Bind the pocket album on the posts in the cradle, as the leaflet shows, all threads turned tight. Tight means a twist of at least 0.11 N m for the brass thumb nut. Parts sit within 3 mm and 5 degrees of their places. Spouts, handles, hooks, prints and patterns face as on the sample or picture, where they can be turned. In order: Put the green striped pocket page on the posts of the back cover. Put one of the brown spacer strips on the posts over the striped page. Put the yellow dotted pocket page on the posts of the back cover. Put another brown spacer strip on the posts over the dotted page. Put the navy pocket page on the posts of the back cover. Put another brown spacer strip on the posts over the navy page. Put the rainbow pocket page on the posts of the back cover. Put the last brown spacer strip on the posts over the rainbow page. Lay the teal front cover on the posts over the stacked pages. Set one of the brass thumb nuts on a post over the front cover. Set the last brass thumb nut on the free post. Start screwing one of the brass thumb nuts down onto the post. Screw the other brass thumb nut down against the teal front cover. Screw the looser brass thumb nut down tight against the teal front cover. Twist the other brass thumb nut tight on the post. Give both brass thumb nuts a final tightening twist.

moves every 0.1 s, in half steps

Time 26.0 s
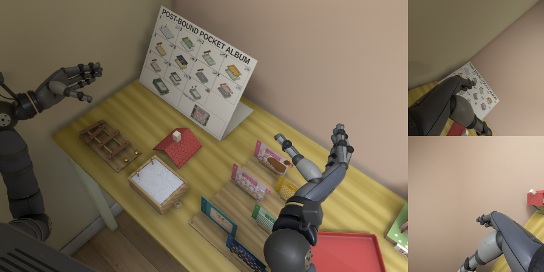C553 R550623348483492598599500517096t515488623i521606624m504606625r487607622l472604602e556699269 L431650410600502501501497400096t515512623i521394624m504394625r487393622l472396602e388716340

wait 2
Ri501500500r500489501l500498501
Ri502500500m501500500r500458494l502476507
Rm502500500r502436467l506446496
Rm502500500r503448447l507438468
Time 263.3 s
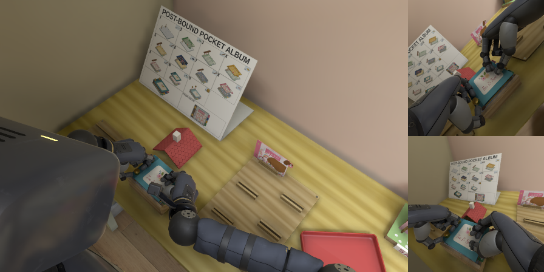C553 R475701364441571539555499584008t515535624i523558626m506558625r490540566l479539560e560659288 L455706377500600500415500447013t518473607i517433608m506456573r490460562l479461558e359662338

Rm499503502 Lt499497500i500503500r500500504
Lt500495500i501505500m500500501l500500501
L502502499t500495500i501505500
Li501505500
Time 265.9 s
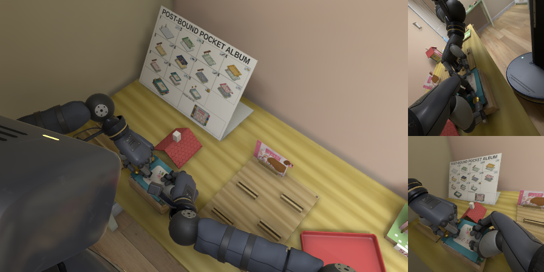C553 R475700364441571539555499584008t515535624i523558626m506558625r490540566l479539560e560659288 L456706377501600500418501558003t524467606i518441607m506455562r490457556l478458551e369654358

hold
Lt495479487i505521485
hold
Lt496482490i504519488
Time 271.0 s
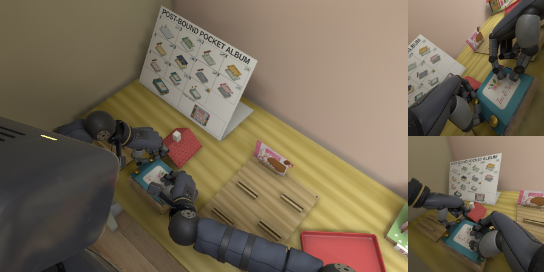C553 R475701364441571539555499584008t515535624i523558626m506559625r490540566l479539560e560659288 L465706387500600500407500464005t518469607i518440608m506457574r490460566l478461559e371666346

L500512500498526501500t500498499i500503499
Rm500503502 L500512500498544501500t501488495i502510495m500500498r500499498l501500498
L497512499499556503500t502480490i503516490m500500497r500500497
L498512501501560502500t502479488i504518488m500500497l501499497
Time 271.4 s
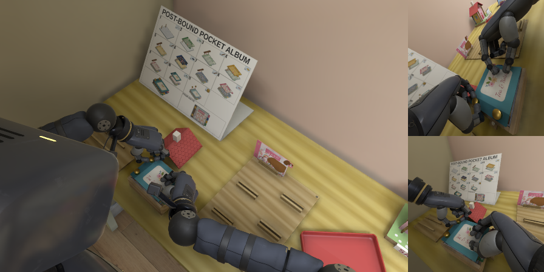C553 R475701364442571539555499583008t515535624i523558626m506559625r490540566l479539560e560659288 L465706387500600500400500492004t519468606i519441607m506457572r490460564l479461558e371662351

L499512498498562501500t501478488i504520488m500500497r500500497
L499512498498564501500m500500497r500500497l500500498
L499512498499564503500t499478487m500500497r500500497l500500498
L499512498499562503500
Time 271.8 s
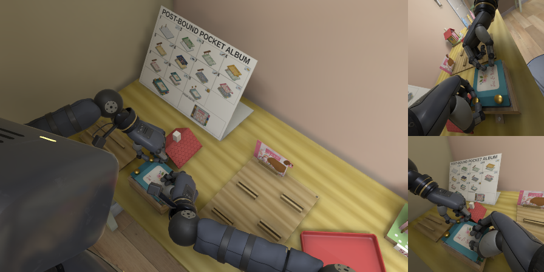C553 R475701364442571539555499583008t515535624i523558626m506559625r490540566l479539560e560659288 L465706387500600500407500537003t522467606i518441607m506457569r490460561l479460555e377659358

L499512498498550501500i505521487m500500497r500500497l500499498
Rm500502502 L497512499500526500500
hold
Li505521486m500500497r500499498l500499498
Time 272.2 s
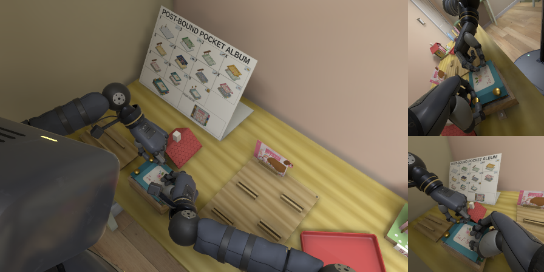C553 R475701364441571539555499583008t515535624i523558626m506558625r490540566l479539560e560659288 L466706387501600500417501556003t522467606i518441608m506457566r491460558l479459553e381659361

hold
hold
L497510499t498488494i502512494m500499500
L497506499t501500500i500501500m500500502r500501501l500501501
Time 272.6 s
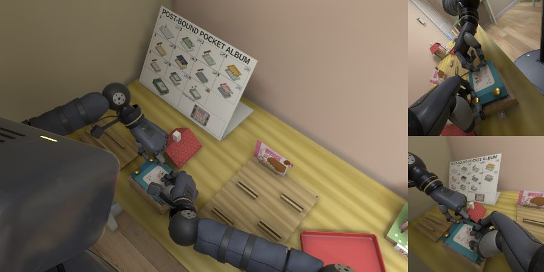C553 R475700364442571540555499583008t515535624i523558626m507558626r490540566l479539560e560659288 L466706387501600500417501556003t522467606i518441608m506456564r491459557l478459551e381659361

L497502499t500502500i500499500
L497498499499496503500t501504501i500497500
L498498501501466502500t500504500i500496500
Rm499504501 L499500503500432500500t498505500i499493500m500500502r500500502l501500502
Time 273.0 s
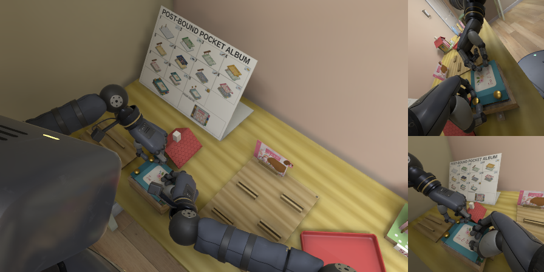C553 R475701364441571539555499584008t515535624i523558626m507558625r490540566l479539560e560659288 L465706387499600500412499547008t523471607i518438608m506457565r491460558l478459552e379659360

L498500501500416500500t496503500i499495500m500500505l501501504e450514454
L497500499500414500500t496501500m500500506r499499505l500501503
L500500500500414500500t497500500m500500506r500500504
Rm500503502 L501500502500418500500m500500504r500500502l500500502
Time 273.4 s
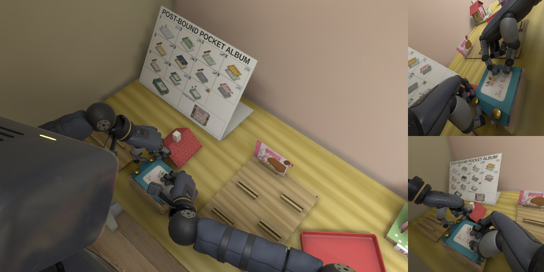C553 R475701364441571539555499584008t515535624i523558626m506559625r490540566l479539560e560659288 L465706387499600499402499478013t518473607i517433608m506457572r490460563l478461556e370662351

L500500500501448497500r500500502
Lt499500500r500500502
L501502502500498500500m500500501l500500502
Lr500500502
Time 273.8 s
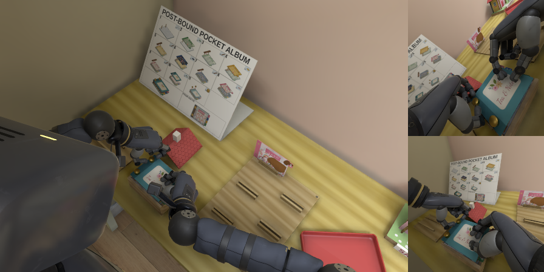C553 R475701364441571539555499584008t515535624i523558626m506559625r490540566l479539560e560659288 L465706387501600500407501463013t517473607i517433608m506457574r490460565l478460558e369664347

Lt500496500i500504500l500501502
Lt500495500i500505500
hold
L500502500t500497500i501505500
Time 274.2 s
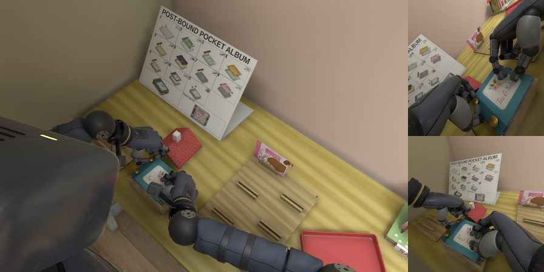C553 R475701364441571539555499584008t515535624i523558626m506559625r490540566l479539560e560659288 L465706387501600500407500463007t517469607i518437608m506457574r490460566l478461560e370664347

Li501505500
Lt500503500i501505500
Lt501499498i501504498
Rm500503503 Lt502489494i502511493m500500498r500499498l501499498
Lt502480489i503518487m500500497r500500497
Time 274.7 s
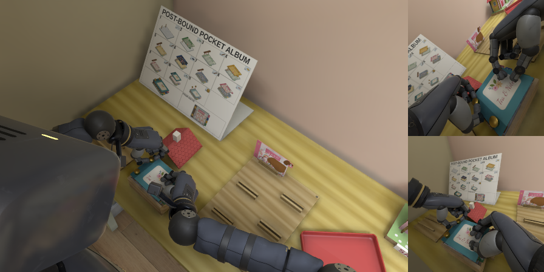C553 R475701364441571539555499584008t515535624i523558626m506558625r490540566l479539560e560659288 L465706387500600500407500463004t518468606i519441608m506457574r490460565l478461559e370664347

Lt502480489i504519487m500500497l501499497
Li504520487m500500497r500500497
Lt502480489m500500497r500500497l500500498
L500504500t503479487i505522485m500500497l500500498
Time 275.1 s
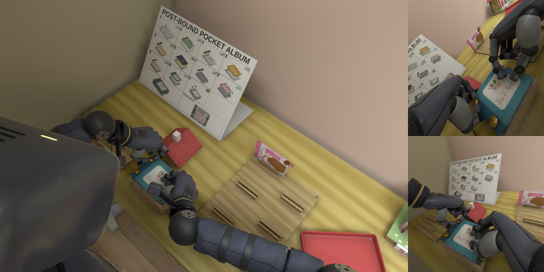C553 R475700364441571539555499583008t515535624i523558626m506558626r490540566l479539560e560659288 L465706387501600500407500463003t517467606i518441608m506457569r491460561l479460556e369664347

Rm500504502 L500508500501506502500t502483490i504519488m500500497r500500497l500500498
Rm500504501 L500514500501514502500t501487493i503515491m500500497l500499498
L500514500498530501500t502485492i504516490m500500497r500500497l500499498
L500514500498546501500t501483491i504518488m500500497l500499498
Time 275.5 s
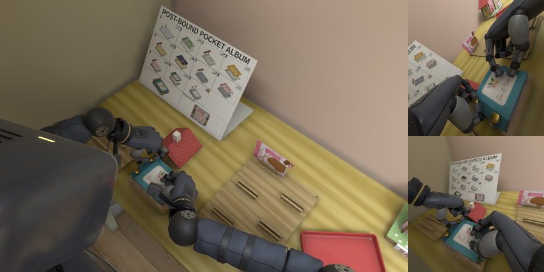C553 R475700364442571539555499583008t515535624i523558626m506559626r490540566l479539560e560659288 L465706387501600500404501474003t519467606i518440608m506457566r491460559l479459554e369663349

L502514499498554501500t501481489i505520486r499499498l500499498
L501514497499554503500t500479488i505522485m500499498l500499498
Rm500503502 L501514497499554503500
L501514496498554501500m500499499r500499499
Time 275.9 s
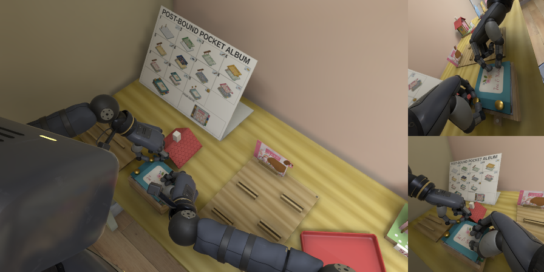C553 R475701364441571539555499584008t515535624i523558626m506559625r490540566l479539560e560659288 L465706387500600500401500512003t522467606i518441608m506456563r490459557l478458551e372659356

L499514496498554501500m500499499r500498499
L499512496498550501500
L499512496499534503500
Rm500502502
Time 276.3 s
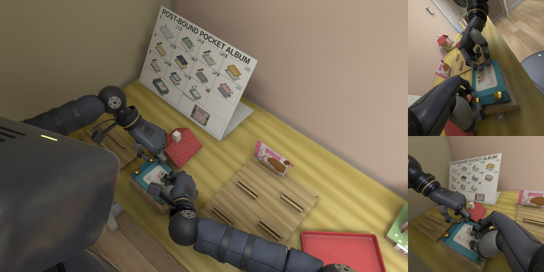C553 R475701364441571539555499584008t515535624i523558626m507559625r490540566l479539560e560659288 L466706387500600500410500543003t523467606i518441608m506455562r490457556l478458551e378658360

Lt496479487
hold
Rm500503502
hold
Lt496484491i504517489
L497510497t498494497i501506497
Rm499503502 L497506497t500501500i500499500
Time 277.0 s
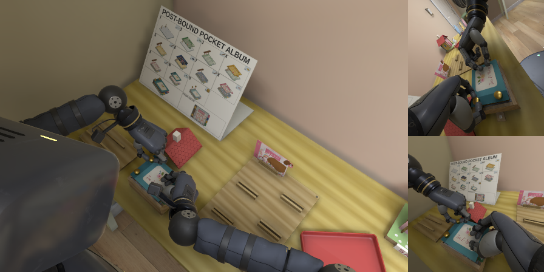C553 R475701364442571539555499583008t515535624i523558626m507558625r490540566l479539560e560659288 L466706387500600500410500544003t523467606i518441608m506455562r490457556l478458551e378658360

L497502497t501503500i500498500
L497498499500496500500t501504500i500497500
L498498501500470500500t500505501i499496500
L499498503500442500500t497504500i499493500m500501505r500500503l501502502
